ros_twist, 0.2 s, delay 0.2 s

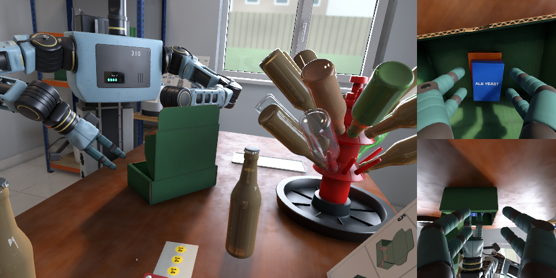R 389 -150 861, -1 71 -70, -100 -2 0, 46, tips 19 -31 131, 19 31 131, -19 31 131, -19 -31 131. L 434 20 798, 3 0 -100, 13 99 0, 65, tips 18 41 131, 19 -40 131, -19 -40 131, -19 40 131. Base. Camera 1085 -387 1136, -74 61 -29, 61 79 7

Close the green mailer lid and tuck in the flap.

right_twist: {linear: {x: 0.000, y: 0.000, z: 0.000}, angular: {x: 0.00, y: 0.00, z: 0.00}}
right_gripper: {position: 0.047}
right_thumb: {thumb_x: 0.000, thumb_y: 0.000, thumb_z: 0.000}
right_index: {index_x: 0.000, index_y: 0.000, index_z: 0.000}
right_middle: {middle_x: 0.000, middle_y: 0.000, middle_z: 0.000}
right_ring: {ring_x: 0.000, ring_y: 0.000, ring_z: 0.000}
left_twist: {linear: {x: -0.057, y: 0.001, z: 0.107}, angular: {x: 0.01, y: 0.06, z: -0.22}}
left_gripper: {position: 0.067}
left_thumb: {thumb_x: 0.000, thumb_y: 0.000, thumb_z: 0.000}
left_index: {index_x: 0.000, index_y: 0.000, index_z: 0.000}
left_middle: {middle_x: 0.000, middle_y: 0.000, middle_z: 0.000}
left_ring: {ring_x: 0.000, ring_y: 0.000, ring_z: 0.000}
cmd_vel: {linear: {x: 0.000, y: 0.000}, angular: {z: 0.00}}
